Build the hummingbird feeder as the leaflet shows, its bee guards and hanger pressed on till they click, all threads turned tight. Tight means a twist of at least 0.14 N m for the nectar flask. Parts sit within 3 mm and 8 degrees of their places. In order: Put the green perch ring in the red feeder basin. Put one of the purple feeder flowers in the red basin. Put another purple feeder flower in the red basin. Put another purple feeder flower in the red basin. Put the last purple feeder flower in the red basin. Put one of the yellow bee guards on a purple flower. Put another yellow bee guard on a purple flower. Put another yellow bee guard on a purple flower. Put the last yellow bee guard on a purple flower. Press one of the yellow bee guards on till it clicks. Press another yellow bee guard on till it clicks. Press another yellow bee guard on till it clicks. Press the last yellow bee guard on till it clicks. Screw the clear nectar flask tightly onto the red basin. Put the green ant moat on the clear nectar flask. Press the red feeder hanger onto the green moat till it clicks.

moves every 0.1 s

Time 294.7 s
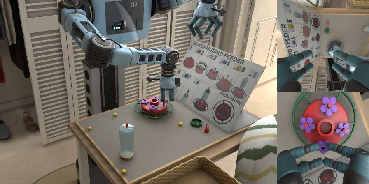C527 R535659534503600504505496600015t519485610i519516611m481508605r481492605e468589497 L566583528500600500417500445045t519531615i519469615m481469615r481531615e591542599

R499507500
R499509500
R499510500t500505497i500490494m500501501r500499501
R499511501
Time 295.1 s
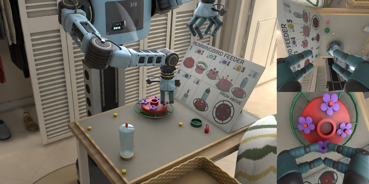C527 R535661534503600504504495600015t519485610i519516611m481508606r481492606e467590497 L566583528500600500417500445045t519531615i519469615m481469615r481531615e591542599

R499510501
R499508500
R499505500
R499503500
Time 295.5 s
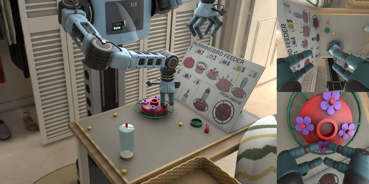C527 R535664534503600505504495600015t519485610i519516611m481509606r481491606e467592498 L566583528500600500417500445045t519531615i519469615m481469615r481531615e591542599

hold
hold
hold
Rt500503499i500495497
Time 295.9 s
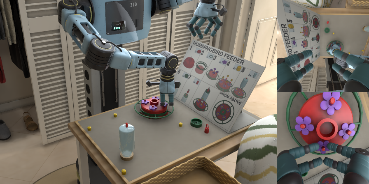C527 R535664534503600505505495600015t519485610i519516611m481509606r481491606e467592498 L566583528500600500417500445045t519531615i519469615m481469615r481531615e591542599

Rt500500501i500499500
Rt500498500i500502500m500502500r500498500
Rt500495500i500505500m500505500r500495500
Rt500489499i500510500m500513501r500487501
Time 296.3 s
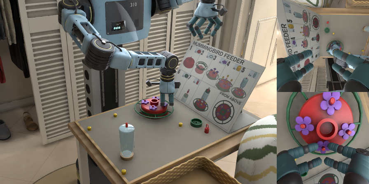C527 R535664534503600504505495600021t519482610i519519611m481511606r481489606e467592498 L566583528500600500417500445045t519531615i519469615m481469615r481531615e591542599

Rt500492499i500507499m500513502r500487502
Rm500510502r500490502
Rm500506502r500494502
Ri500500499
hold
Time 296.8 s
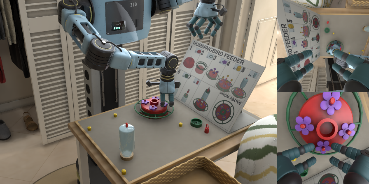C527 R535664534503600505505495600033t519475609i519525609m481524609r481476609e467592498 L566583528500600500417500445045t519531615i519469615m481469615r481531615e591542599

hold
R499489500t500501499i500498499m500498499r500502499e500490496
R496478500t500505498i500493497m500493497r500507497e499484493
R485470497499500500500t500502500i500497499m500497499r500503499
R470471494499501501500t500505497i500492496m500492496r500508496
